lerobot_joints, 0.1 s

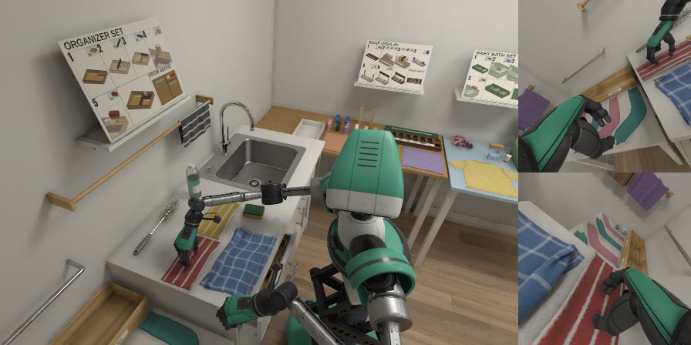R joints 82 16 -54 49 81 -73 -42, 667 -66 164, -1 0 -100, 42 91 -1, 44, tips 15 17 124, 24 76 125, 6 77 125, -10 40 66, -21 39 60. L joints 71 82 -44 128 71 -69 38, 485 264 293, 17 -3 -99, -97 16 -17, 23, tips 15 -28 124, 24 -66 126, 6 -66 125, -10 -40 66, -21 -39 60. Torso joints 229. Base. Camera 443 726 1164, -5 -81 -59, -100 5 1
{"right_j1.pos": 81.7, "right_j2.pos": 16.0, "right_j3.pos": -54.3, "right_j4.pos": 48.7, "right_j5.pos": 81.3, "right_j6.pos": -73.2, "right_j7.pos": -41.6, "right_grip.pos": 46, "right_thumb_x.pos": 14.8, "right_thumb_y.pos": 17.4, "right_thumb_z.pos": 124.1, "right_index_x.pos": 23.5, "right_index_y.pos": 76.5, "right_index_z.pos": 125.2, "right_middle_x.pos": 6.4, "right_middle_y.pos": 76.6, "right_middle_z.pos": 125.4, "right_ring_x.pos": -9.7, "right_ring_y.pos": 40.2, "right_ring_z.pos": 65.9, "right_little_x.pos": -21.4, "right_little_y.pos": 38.8, "right_little_z.pos": 59.7, "left_j1.pos": 70.7, "left_j2.pos": 81.6, "left_j3.pos": -44.0, "left_j4.pos": 128.2, "left_j5.pos": 70.9, "left_j6.pos": -69.1, "left_j7.pos": 37.8, "left_grip.pos": 24, "left_thumb_x.pos": 14.7, "left_thumb_y.pos": -27.6, "left_thumb_z.pos": 124.4, "left_index_x.pos": 24.1, "left_index_y.pos": -66.2, "left_index_z.pos": 125.8, "left_middle_x.pos": 6.2, "left_middle_y.pos": -66.1, "left_middle_z.pos": 125.3, "left_ring_x.pos": -9.8, "left_ring_y.pos": -40.4, "left_ring_z.pos": 65.9, "left_little_x.pos": -21.4, "left_little_y.pos": -39.0, "left_little_z.pos": 59.6, "t1.pos": 228.6, "forward.pos": 0.0, "left.pos": 0.0, "turn_left.pos": 0.0}

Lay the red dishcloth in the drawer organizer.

{"right_j1.pos": 81.6, "right_j2.pos": 15.9, "right_j3.pos": -54.3, "right_j4.pos": 48.6, "right_j5.pos": 81.3, "right_j6.pos": -73.1, "right_j7.pos": -41.8, "right_grip.pos": 46, "right_thumb_x.pos": 14.7, "right_thumb_y.pos": 17.5, "right_thumb_z.pos": 124.1, "right_index_x.pos": 23.5, "right_index_y.pos": 76.5, "right_index_z.pos": 125.2, "right_middle_x.pos": 6.4, "right_middle_y.pos": 76.6, "right_middle_z.pos": 125.4, "right_ring_x.pos": -9.8, "right_ring_y.pos": 40.1, "right_ring_z.pos": 65.5, "right_little_x.pos": -20.7, "right_little_y.pos": 38.8, "right_little_z.pos": 59.5, "left_j1.pos": 70.7, "left_j2.pos": 81.5, "left_j3.pos": -44.0, "left_j4.pos": 128.2, "left_j5.pos": 70.9, "left_j6.pos": -69.2, "left_j7.pos": 37.8, "left_grip.pos": 24, "left_thumb_x.pos": 14.8, "left_thumb_y.pos": -27.6, "left_thumb_z.pos": 124.3, "left_index_x.pos": 24.1, "left_index_y.pos": -66.2, "left_index_z.pos": 125.7, "left_middle_x.pos": 6.2, "left_middle_y.pos": -66.1, "left_middle_z.pos": 125.3, "left_ring_x.pos": -9.8, "left_ring_y.pos": -40.6, "left_ring_z.pos": 65.6, "left_little_x.pos": -20.6, "left_little_y.pos": -38.7, "left_little_z.pos": 59.6, "t1.pos": 228.6, "forward.pos": 0.0, "left.pos": 0.0, "turn_left.pos": 0.0}
